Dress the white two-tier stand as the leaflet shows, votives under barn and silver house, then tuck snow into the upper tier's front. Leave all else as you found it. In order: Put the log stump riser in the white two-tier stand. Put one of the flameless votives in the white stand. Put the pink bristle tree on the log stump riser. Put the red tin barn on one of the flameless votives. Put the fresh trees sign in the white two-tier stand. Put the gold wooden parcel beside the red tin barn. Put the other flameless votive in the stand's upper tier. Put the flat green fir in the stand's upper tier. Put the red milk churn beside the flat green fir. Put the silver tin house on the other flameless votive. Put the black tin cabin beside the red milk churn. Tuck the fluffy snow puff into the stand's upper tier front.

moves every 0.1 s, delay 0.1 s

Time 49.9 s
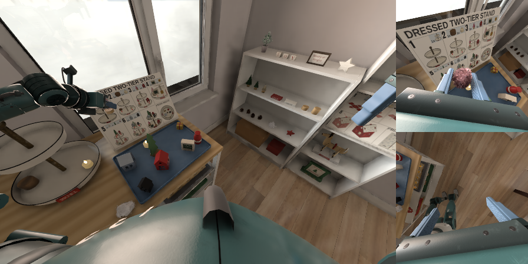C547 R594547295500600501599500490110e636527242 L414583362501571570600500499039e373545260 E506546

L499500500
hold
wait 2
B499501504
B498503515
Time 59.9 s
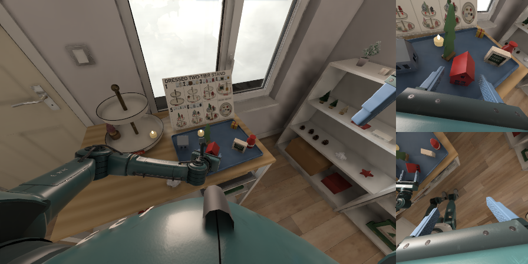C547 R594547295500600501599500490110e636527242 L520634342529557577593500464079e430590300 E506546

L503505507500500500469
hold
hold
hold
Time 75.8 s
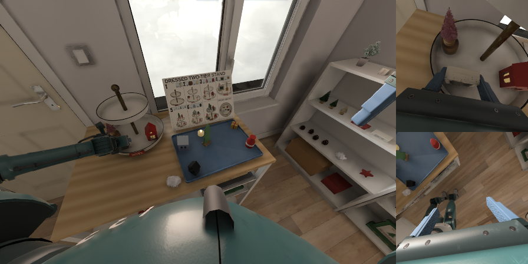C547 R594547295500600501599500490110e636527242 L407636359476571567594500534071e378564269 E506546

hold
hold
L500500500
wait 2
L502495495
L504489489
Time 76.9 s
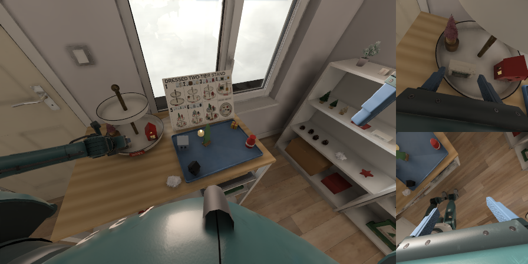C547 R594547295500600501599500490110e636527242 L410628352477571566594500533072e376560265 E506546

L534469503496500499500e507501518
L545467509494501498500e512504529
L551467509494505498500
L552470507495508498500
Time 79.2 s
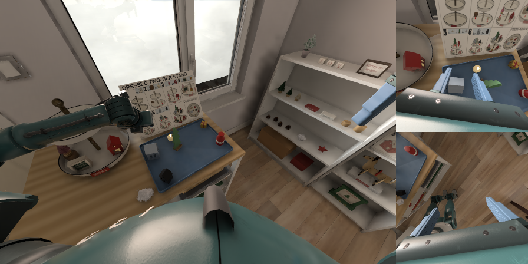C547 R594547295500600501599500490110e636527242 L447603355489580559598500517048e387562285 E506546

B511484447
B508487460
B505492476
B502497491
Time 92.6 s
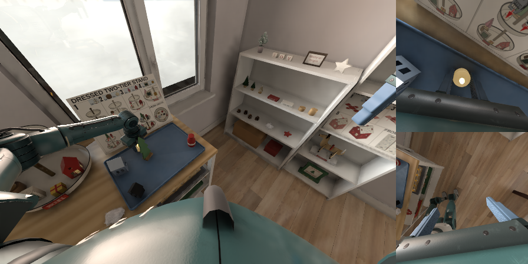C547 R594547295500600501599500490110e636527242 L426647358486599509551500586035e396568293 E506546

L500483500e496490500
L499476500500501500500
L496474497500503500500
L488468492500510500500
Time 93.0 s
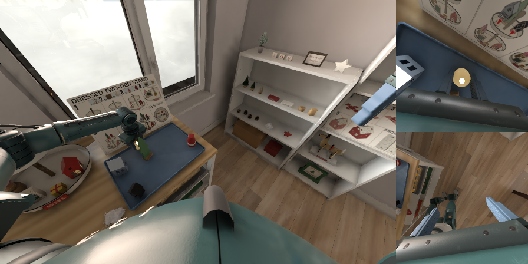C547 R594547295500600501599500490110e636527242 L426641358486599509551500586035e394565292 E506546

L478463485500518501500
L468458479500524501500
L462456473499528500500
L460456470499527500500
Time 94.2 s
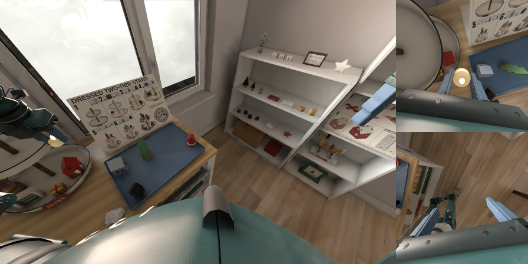C547 R594547295500600501599500490110e636527242 L380592322497598517598500519035e370540239 E506546

L441486473499518501500
L439493478499519501500
L439499482499519501500
L447504487500516501500
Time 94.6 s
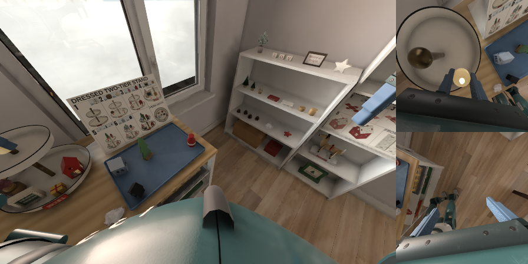C547 R594547295500600501599500490110e636527242 L356586311501598518600500493035e371539228 E506546

L458506491500513501500
L471505495500509501500
L482504498499506501500
L492503500
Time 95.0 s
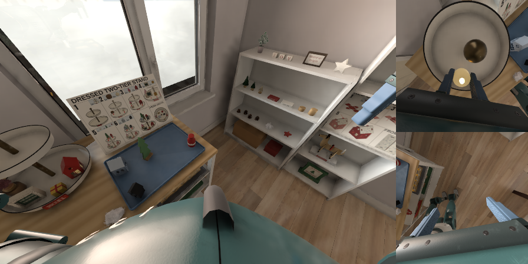C547 R594547295500600501599500490110e636527242 L337587306505598517596500473035e371539231 E506546

hold
hold
hold
L503507501500501500500e500505498
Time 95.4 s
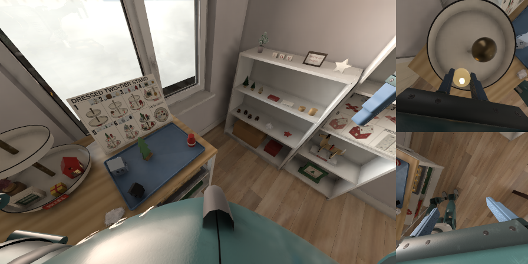C547 R594547295500600501599500490110e636527242 L335588306505598517596500471035e371539232 E506546

L505514501e500504498
L505520501
L503523500
L501520500
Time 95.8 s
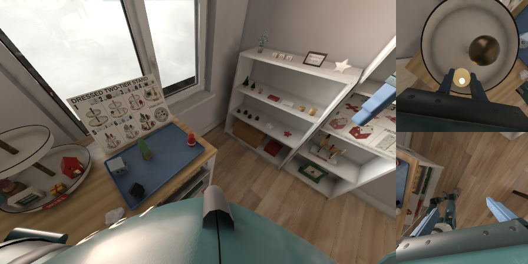C547 R594547295500600501599500490110e636527242 L337593306505599516595500470035e371540231 E506546

L500516500
L500511500
L500507500500501500515
hold
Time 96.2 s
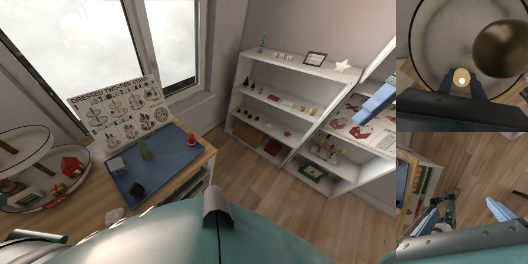C547 R594547295500600501599500490110e636527242 L337601306505599516596500470035e371540232 E506546

hold
hold
hold
hold
L500493498
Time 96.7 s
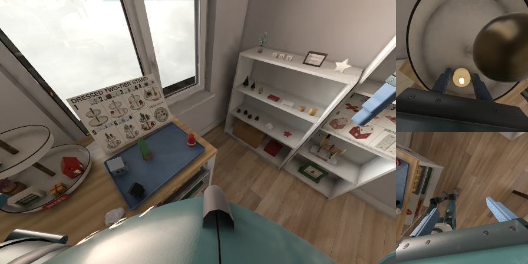C547 R594547295500600501599500490110e636527242 L337601307505598517595500470050e371541232 E506546

L499485497500499500500
L498476496
L500472495500500500484
L507475497
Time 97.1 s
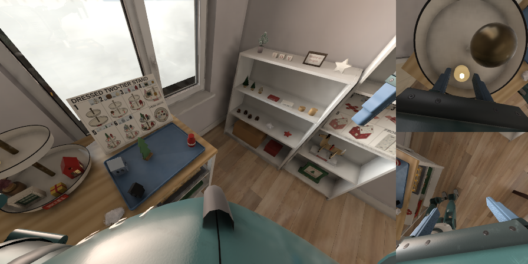C547 R594547295500600501599500490110e636527242 L337595305505598517595500470050e371540231 E506546

L517481500501501499500
L533488504501502499500
L548494508501502499500e502502488
L558500513502502499500
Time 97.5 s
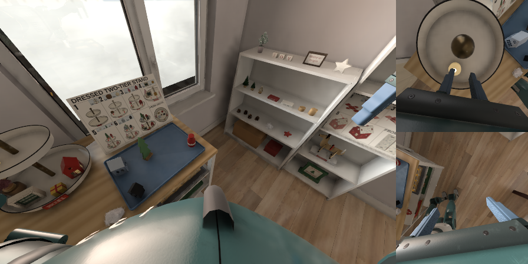C547 R594547295500600501599500490110e636527242 L344587305506598518595500469034e372539227 E506546

L561504517503502499500
L562509520503502498500
L562511522503502498500
L561513524503501498500
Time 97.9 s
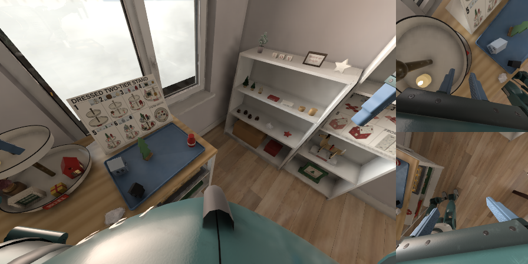C547 R594547295500600501599500490110e636527242 L369588312507598521594501466034e372540225 E506546

L560514524503501498500
L560514524503501498500
L559514524503501498500
L559515525503501498500
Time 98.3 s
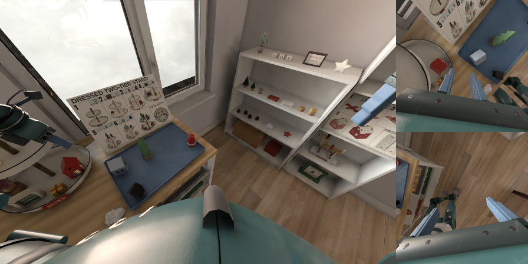C547 R594547295500600501599500490110e636527242 L395594321509597524594501465034e370540235 E506546

L559516524503501498500
L557515524503501498500
L553514522503501498500
L545512519503500498500
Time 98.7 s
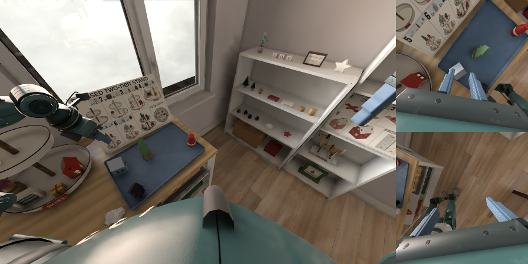C547 R594547295500600501599500490110e636527242 L420600332511595528593500464034e371545254 E506546

L536510514502500499500
L524507510502501499500e508505522
L515504506e505500513
L506501503
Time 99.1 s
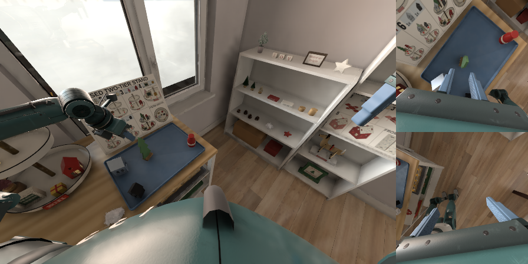C547 R594547295500600501599500490110e636527241 L436605338512594531593500463034e375549268 E506546

hold
hold
hold
L502507503
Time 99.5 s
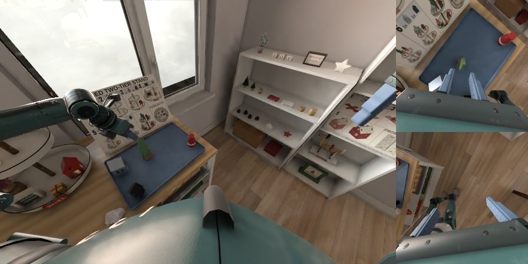C547 R594547295500600501599500490110e636527242 L438605339513594532593500463034e376549270 E506546

L504516506
L505527509
L505532511
L504531510
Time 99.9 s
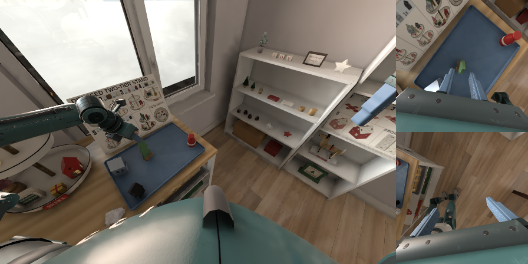C547 R594547295500600501599500490110e636527242 L439613342513594532593500463034e377551273 E506546

L503525508
L503516506
L502510503500499500466
L500505501
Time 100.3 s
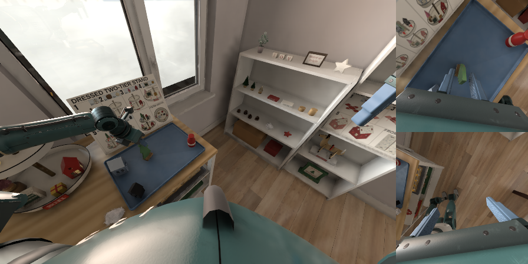C547 R594547295500600501599500490110e636527241 L441623346513594532593500463034e380555277 E506546

L499502500500500500500
hold
L500499500
hold
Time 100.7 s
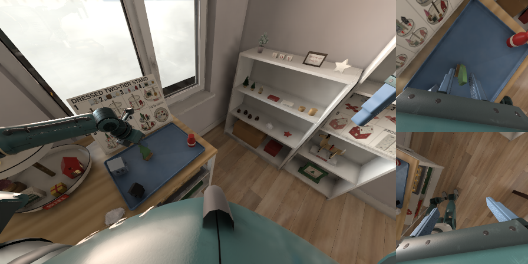C547 R594547295500600501599500490110e636527242 L441624346513594532593500464030e380555277 E506546

hold
hold
hold
hold
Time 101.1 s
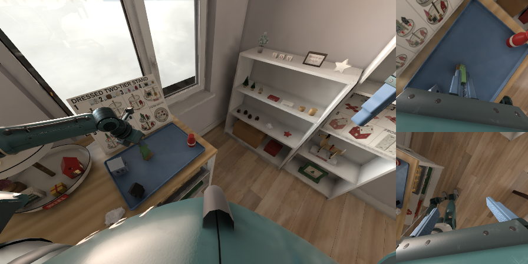C547 R594547295500600501599500490110e636527242 L441623346513594532593500464007e380555277 E506546

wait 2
L500493500
L500484500
L499478501500499501500
L497475501500497500500
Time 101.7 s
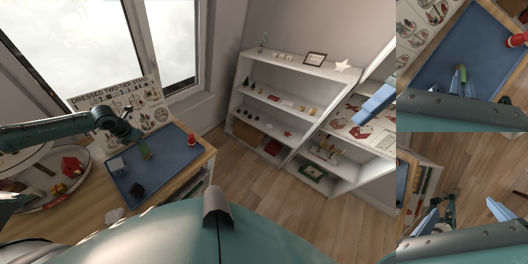C547 R594547295500600501599500490110e636527241 L441620346513594532593500464006e380554277 E506546

L486472503500489500500
L472469506500479500500
L460465508500470500500
L452461509500464500500
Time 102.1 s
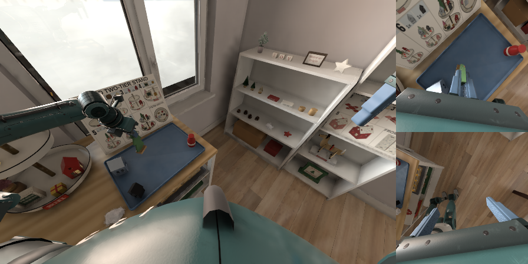C547 R594547295500600501599500490110e636527242 L434608347507594533598500480006e378551275 E506546

L447460507500461500500
L445461504500461501500
L445462501500461501500
Re500501500 L444462499500461500500e498489496
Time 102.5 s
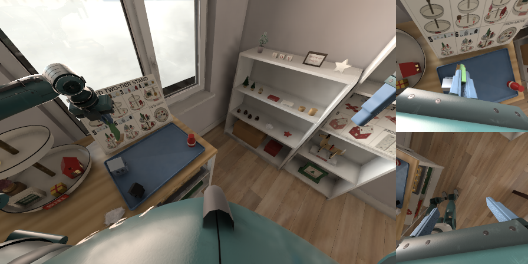C547 R594547295500600501599500490110e636527242 L413591350488594532594500535006e376547270 E506546

L443462496500462500500
L442462493500463501500
L442464490500464501500
L442466488500464501500
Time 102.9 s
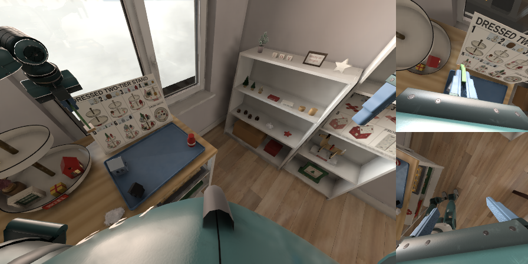C547 R594547295500600501599500490110e636527242 L388575348473594521560500580006e376543269 E506546

L441471484500463501500
L440476481500462501500
L438484477500461501500e502492503
L438491474500461501500e501487502
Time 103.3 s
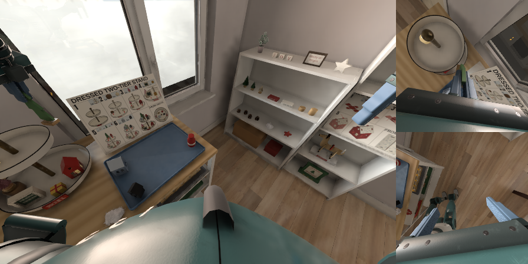C547 R594547295500600501599500490110e636527242 L363562341467594503509500600006e376540270 E506546

L440498472500462501500e502490502
L444504471500465502500e502494506
L453508474499471502500e504497506
L464509480499477501500
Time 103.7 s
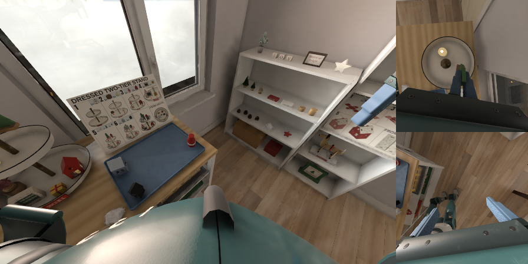C547 R594547295500600501599500490110e636527242 L338560329470594485454500589006e377537272 E506546

L475507486500484501500
L485504492500491502500
L492502496
hold
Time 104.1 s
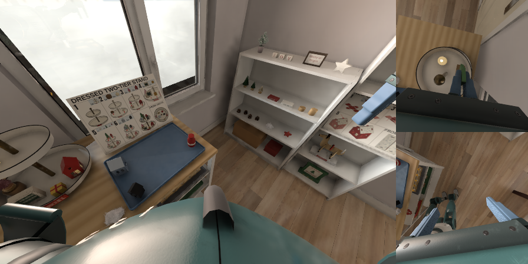C547 R594547295500600501599500490110e636527242 L327563323475594477433500574006e379535275 E506546

hold
L500500501500500500500
hold
hold
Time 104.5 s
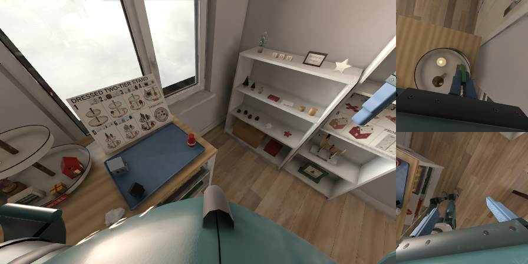C547 R594547295500600501599500490110e636527242 L326563323475594477432500574006e379535275 E506546

L500507499
L499515497
L499521496
L500523498500500499500
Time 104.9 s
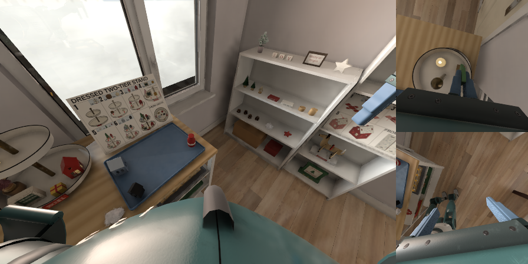C547 R594547295500600501599500490110e636527242 L326568322474594477432500574006e378537274 E506546

L500520500
L500515500
L500510500
L500506500500500500522
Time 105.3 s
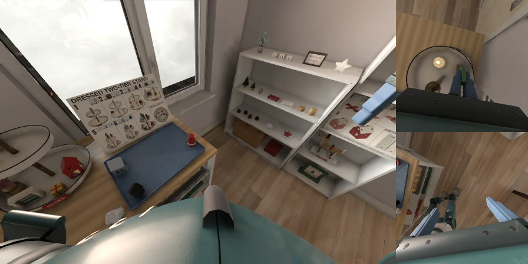C547 R594547295500600501599500490110e636527242 L326576322475594477432500574006e377540271 E506546

L500503500
hold
hold
hold
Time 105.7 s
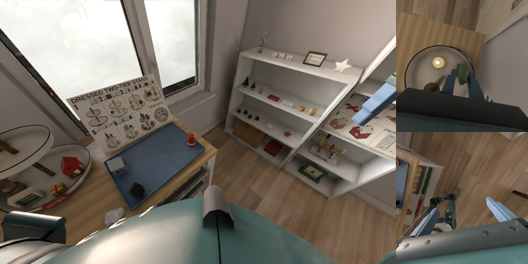C547 R594547295500600501599500490110e636527242 L326577322475594477432500574028e376540271 E506546

hold
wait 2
L502493502
L504485504
L506477506
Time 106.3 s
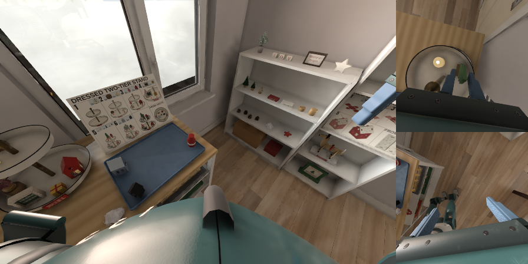C547 R594547295500600501599500490110e636527242 L326575322475594477432500574028e377540271 E506546

L508474507500500500534
L513479508501503499500
L519488510501509498500
L531499513502518497500
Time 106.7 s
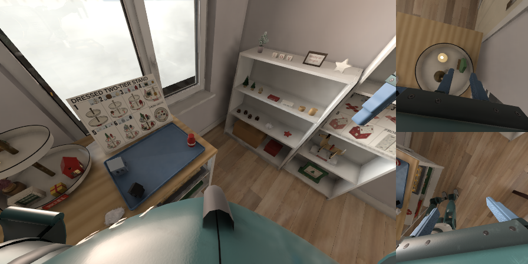C547 R594547295500600501599500490110e636527242 L331565325475594479435500576042e378537274 E506546

L545509517503526495500
L555516519503531493500
L560520520503533492500
L562522519502530492500
